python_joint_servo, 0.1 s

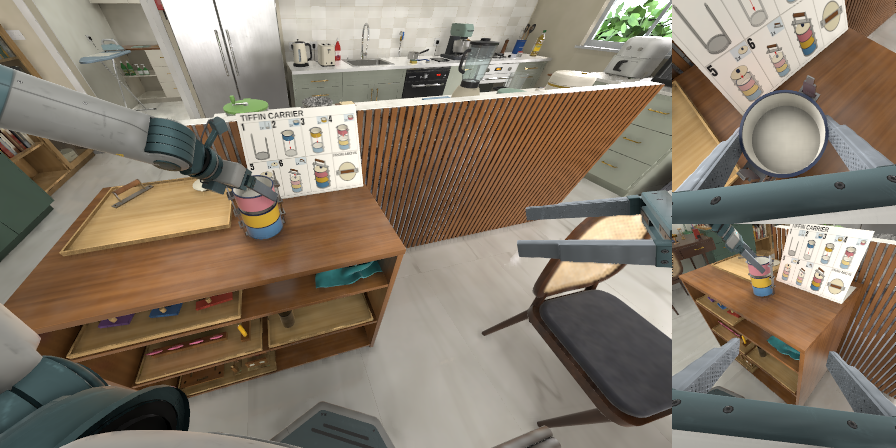R joints 37 50 8 132 -73 92 5, 465 -239 253, 31 78 -54, 88 -46 -16, 128. L joints -26 127 14 130 -118 35 74, 590 361 144, 61 -9 -79, -14 -99 0, 109. Torso joints 647. Base. Camera 135 19 517, 70 16 -69, 23 -97 0
right.servo_j([0.653, 0.866, 0.137, 2.300, -1.281, 1.598, 0.089])
right.gripper.move(0.128)
left.servo_j([-0.458, 2.216, 0.242, 2.277, -2.067, 0.605, 1.286])
left.gripper.move(0.109)
torso.move(0.647)
base.move(0.000, 0.000, 0.000)

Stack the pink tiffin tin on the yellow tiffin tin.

left.servo_j([-0.500, 2.195, 0.259, 2.281, -2.123, 0.619, 1.318])
left.gripper.move(0.099)
